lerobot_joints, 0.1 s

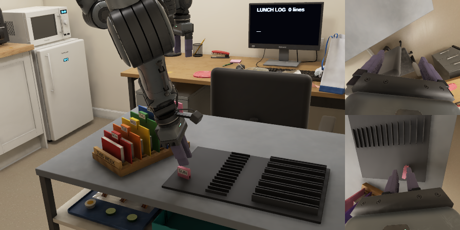R joints 8 44 -73 99 -1 -57 -59, 282 -203 912, 32 -5 -95, -65 -74 -18, 24. L joints 23 4 10 75 0 -98 -11, 555 350 1088, 0 0 -100, 0 100 0, 94. Torso joints 733. Base. Camera -129 -1056 1410, 38 85 -36, 91 -42 -4
{"right_j1.pos": 7.8, "right_j2.pos": 44.4, "right_j3.pos": -73.4, "right_j4.pos": 99.5, "right_j5.pos": -0.9, "right_j6.pos": -56.7, "right_j7.pos": -58.6, "right_grip.pos": 25, "left_j1.pos": 22.9, "left_j2.pos": 4.5, "left_j3.pos": 10.5, "left_j4.pos": 74.7, "left_j5.pos": 0.0, "left_j6.pos": -98.0, "left_j7.pos": -11.4, "left_grip.pos": 100, "t1.pos": 732.8, "forward.pos": 0.0, "left.pos": 0.0, "turn_left.pos": 0.0}

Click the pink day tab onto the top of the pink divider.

{"right_j1.pos": 2.4, "right_j2.pos": 40.5, "right_j3.pos": -57.8, "right_j4.pos": 97.8, "right_j5.pos": -22.3, "right_j6.pos": -58.4, "right_j7.pos": -44.9, "right_grip.pos": 25, "left_j1.pos": 22.9, "left_j2.pos": 4.5, "left_j3.pos": 10.5, "left_j4.pos": 74.7, "left_j5.pos": 0.0, "left_j6.pos": -98.0, "left_j7.pos": -11.4, "left_grip.pos": 100, "t1.pos": 732.8, "forward.pos": 0.0, "left.pos": 0.0, "turn_left.pos": 0.0}
